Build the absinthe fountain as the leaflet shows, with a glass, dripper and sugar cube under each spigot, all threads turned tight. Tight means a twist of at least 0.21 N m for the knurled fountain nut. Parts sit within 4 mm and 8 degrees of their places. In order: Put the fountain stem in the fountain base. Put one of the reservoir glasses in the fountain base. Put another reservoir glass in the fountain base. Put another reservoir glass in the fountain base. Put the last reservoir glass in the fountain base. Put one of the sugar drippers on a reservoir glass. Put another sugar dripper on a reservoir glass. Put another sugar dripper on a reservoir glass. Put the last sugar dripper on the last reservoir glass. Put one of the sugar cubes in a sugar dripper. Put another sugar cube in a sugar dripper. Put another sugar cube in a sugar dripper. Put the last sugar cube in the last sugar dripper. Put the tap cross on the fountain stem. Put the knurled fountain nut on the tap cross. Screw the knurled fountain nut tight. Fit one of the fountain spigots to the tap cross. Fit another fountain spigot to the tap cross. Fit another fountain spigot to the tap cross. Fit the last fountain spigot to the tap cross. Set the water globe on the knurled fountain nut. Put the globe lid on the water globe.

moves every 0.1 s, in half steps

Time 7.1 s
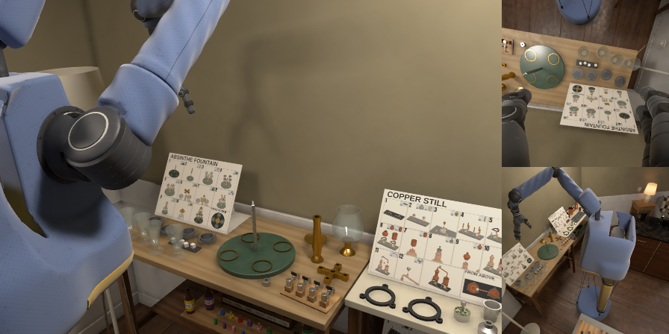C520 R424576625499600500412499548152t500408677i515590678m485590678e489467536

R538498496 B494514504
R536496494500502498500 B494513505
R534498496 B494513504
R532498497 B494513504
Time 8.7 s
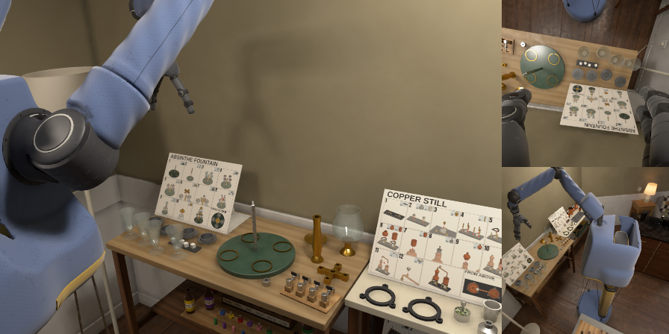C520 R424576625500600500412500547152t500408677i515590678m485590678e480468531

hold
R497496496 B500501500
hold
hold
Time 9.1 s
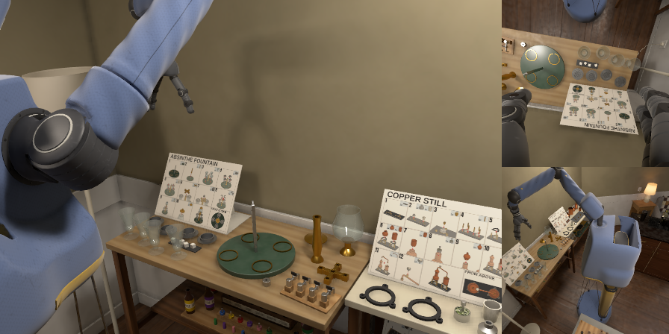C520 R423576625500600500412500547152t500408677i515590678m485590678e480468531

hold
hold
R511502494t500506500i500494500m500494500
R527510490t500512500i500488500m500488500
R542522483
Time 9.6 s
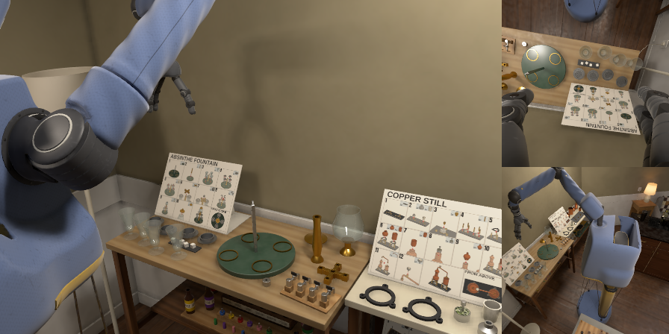C520 R426577624500600500412500547148t500414677i515584679m485584679e482468530

R554530481t500510499i500490499m500490499
R562536480t500507499i500489499m500489499e545522480
R565542477t500506500i500489500m500489500e547522478
R567544477t500506500i500488500m500488500e549528478
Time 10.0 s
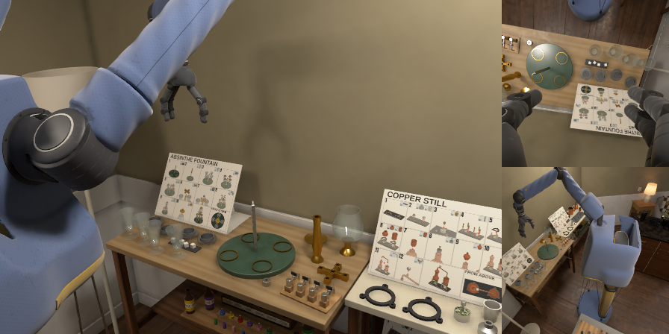C520 R440585620500600500412500547122t500425676i515570678m485570678e492473525

R567544477t500507500i500487500m500487500e549530478
R567546477t500508500i500488500m500488500e547532478
R567546477t500508500i500488500m500488500e547532478
R567544477t500508500i500488500m500488500e545532478
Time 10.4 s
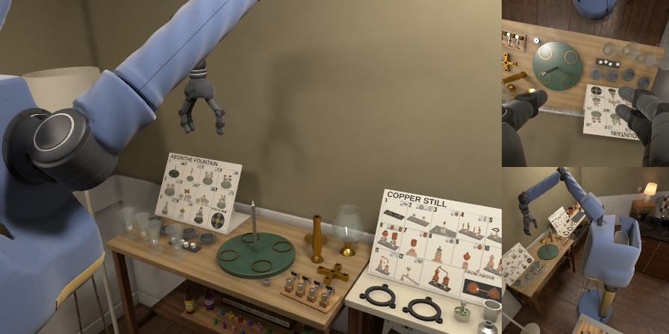C520 R455596616500600500412500547100t500434677i515556678m485556678e502479519

R567544479t500509500i500488500m500488500e543530477
R567546477t500509500i500488500m500488500e541532477
R565546477t500510500i500488500m500488500e541534477
R567546477t500510500i500488500m500488500e551552477
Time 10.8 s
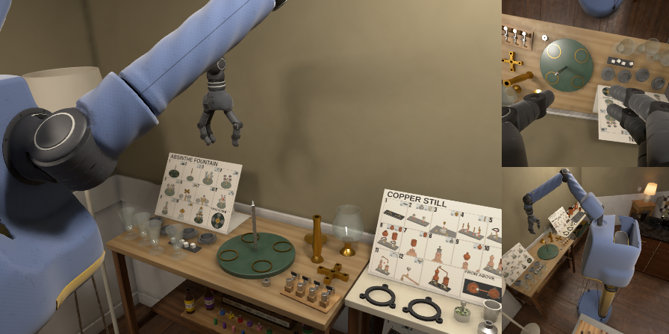C520 R471606611500600500412500547076t500444677i515542678m485542678e511485514

R567544479t500511500i500489500m500489500e557566476
R569546478t500512500i500495500m500495500e549556476
R567546477t500512500i500496500m500496500e539542475
R565546477t500512500i500498500m500498500e532534474
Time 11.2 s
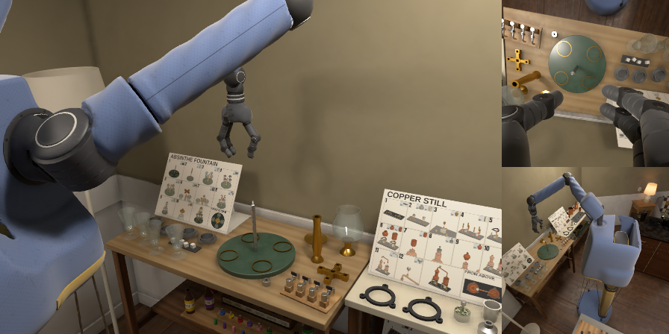C520 R486616607500600500412500547053t500458677i515533678m485533678e521495508

R565546477t500501500i500497500m500497500e534540474
R565544479t500507498i500492498m500492498e544562472
R567544479t500501500i500499500m500499500e544566472
R569548476t500510498i500495499m500495499e532548474
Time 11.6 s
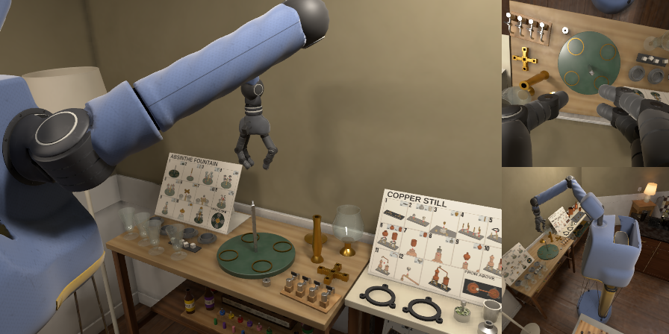C520 R501627602500600500412500547040t500465676i515528677m485528677e529506502

R567548477t500501501i500503501m500503501e524534476
R565544479t500503500i500499500m500499500e524538476
R565544477t500499501i500504501m500504501e532560472
R567546477e532562472
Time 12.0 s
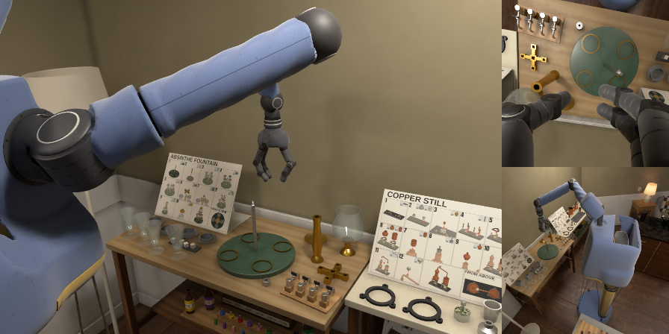C520 R517637597500600500412500547038t500468676i515528678m485528678e535515495

R567546477e524548476
R567546479i500501500m500501500e517534481
R564546479e519544479
R564544479e521556478
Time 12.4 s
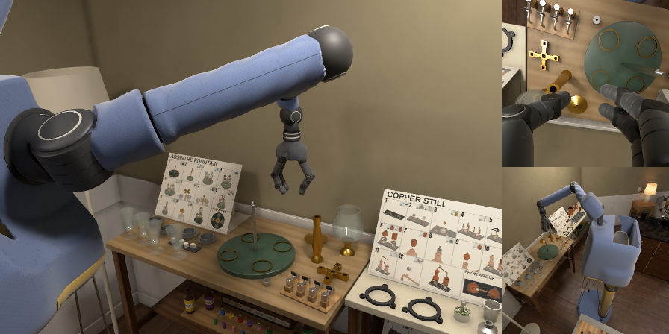C520 R532648593500600500412500547041t500467676i515531678m485531678e540524490

R563544477
R558538480
R552534483502500500500
R542528485
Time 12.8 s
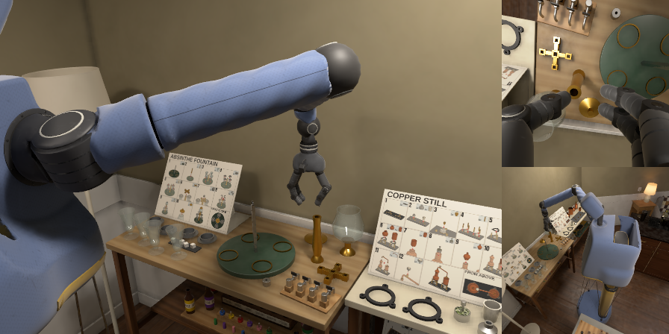C520 R545658589500600500412500547041t500467676i515531678m485531678e543532486

R533522489
R517520493e506532499
R503518495e506538501
R500512498
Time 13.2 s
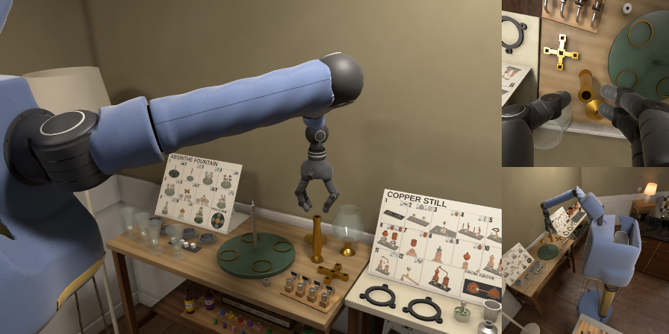C520 R550663587500600500412500547041t500467676i515531678m485531678e544537485

R498502498
hold
hold
hold
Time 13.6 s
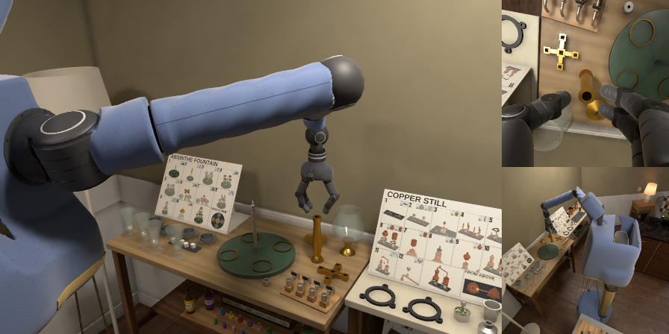C520 R550664587500600500412500547041t500467676i515531678m485531678e544538484

hold
R496494499
R494492499
hold
hold
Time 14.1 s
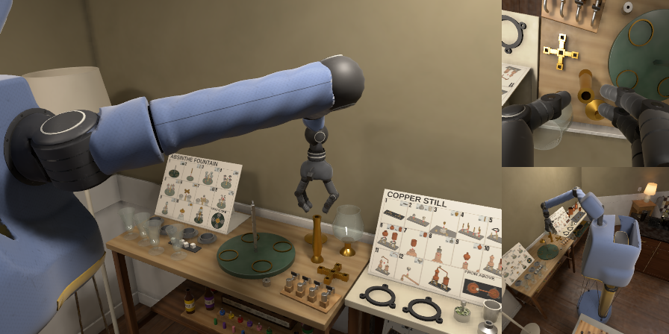C520 R550663587500600500412500547041t500467676i515531678m485531678e544537484

hold
R503514506
R506534511
R504544510
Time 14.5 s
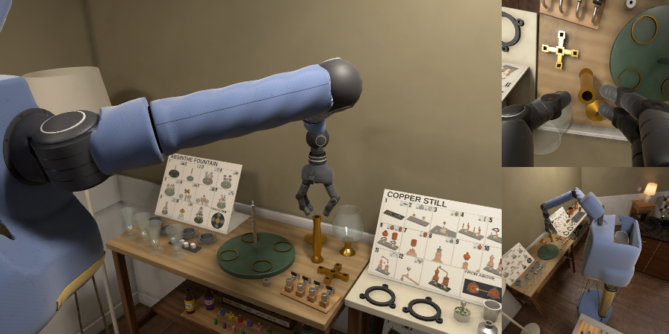C520 R551667588500600500412500547041t500467676i515531678m485531678e544539487

R499544504
R498534498
R497522496
R495508497
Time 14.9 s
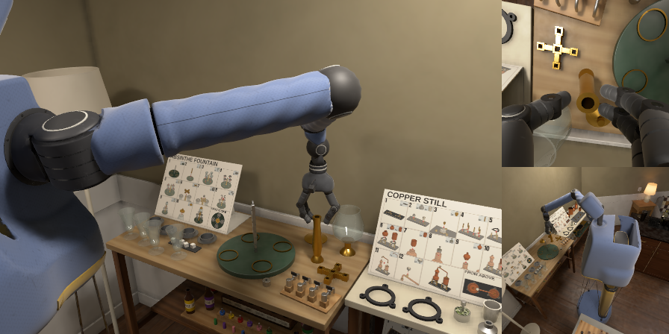C520 R551675589500600500412500547041t500467676i515531678m485531678e544543489

hold
hold
hold
Rt500505500i500495500m500495500
hold
